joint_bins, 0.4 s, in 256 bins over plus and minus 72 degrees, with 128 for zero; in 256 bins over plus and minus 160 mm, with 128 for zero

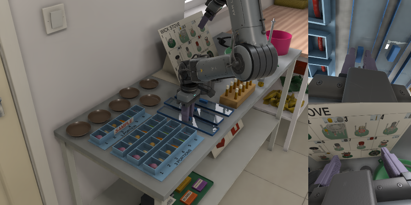R joints 5 64 -40 133 -53 -64 109, 349 -277 255, 48 -7 -87, 8 -99 12, 94. L joints -33 18 -25 104 0 -67 30, 159 175 23, 0 0 -100, -1 -100 0, 22. Torso joints 628. Base. Camera -356 1075 739, 51 -67 -53, -80 -60 0

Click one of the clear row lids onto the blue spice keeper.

128 128 128 128 128 128 128 255 128 128 128 128 128 128 128 0 128 128 128 128
